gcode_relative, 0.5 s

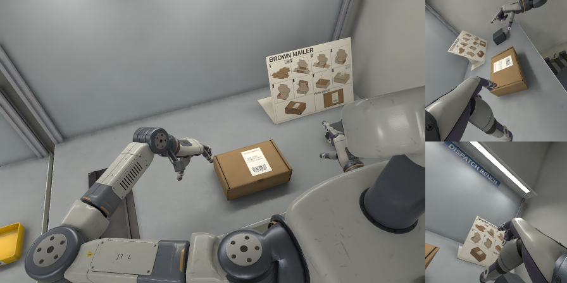R 421 -229 173, 86 -3 -51, 50 -17 85, 71, tips 15 -12 123, 15 105 124, 6 44 74, -10 41 66, -21 39 60. L 469 220 170, 1 -1 -100, -32 95 -1, 96, tips 15 13 123, 24 -106 124, 6 -106 125, -10 -40 66, -21 -39 60. Base. Camera -62 303 868, 65 -18 -74, -33 -94 -5

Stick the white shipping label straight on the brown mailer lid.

T2 G91 G1 X0.0 Y3.1 Z-0.2 A0.0 B0.2 C0.4 S96.0
